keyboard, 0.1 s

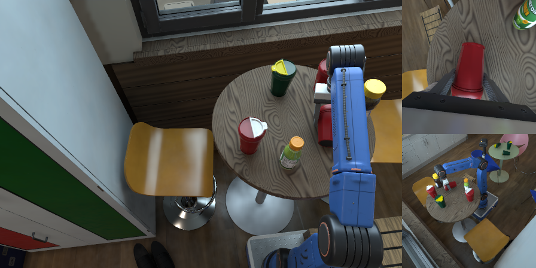R 408 852 536, 13 98 -16, -95 17 27, 80. Camera 1907, -6 86 51, 100 7 0

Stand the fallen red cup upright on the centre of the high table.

> a1 r4 w1 i1 x10
